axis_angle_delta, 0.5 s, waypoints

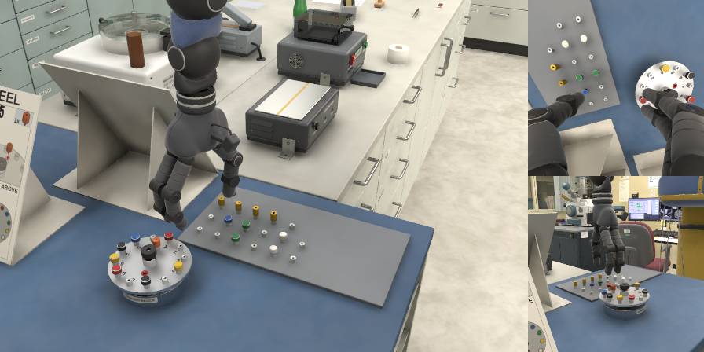R 836 -19 110, 2 3 -100, 44 90 4, 97, tips 0 -65 177, 15 53 178, -15 55 178. Base. Camera 490 667 659, 27 -79 -55, -95 -32 0

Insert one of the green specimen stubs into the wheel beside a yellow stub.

position: -2.3 -2.9 -1.2; rotation: 0.05 0.00 1.00 37.4; gripper: 5.8; thumb: 0.0 1.8 0.0; index: 0.0 -2.3 0.0; middle: 0.0 -2.3 0.0
base: 0.0 0.0 0.0
